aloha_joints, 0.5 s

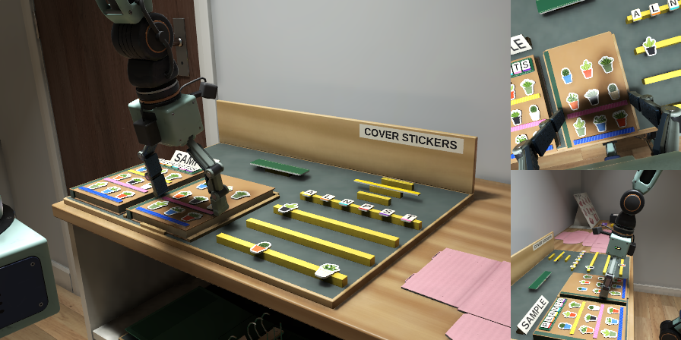R joints -35 30 -14 127 17 13 1, 435 149 38, 20 2 -98, 10 -99 0, 132. Torso joints 345. Camera -84 -603 400, 63 71 -33, 73 -68 -6
[-0.606, 0.516, -0.247, 2.225, 0.293, 0.223, 0.019, 0.96, 0.345]

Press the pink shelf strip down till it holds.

[-0.643, 0.468, -0.289, 2.218, 0.269, 0.282, 0.041, 0.96, 0.345]
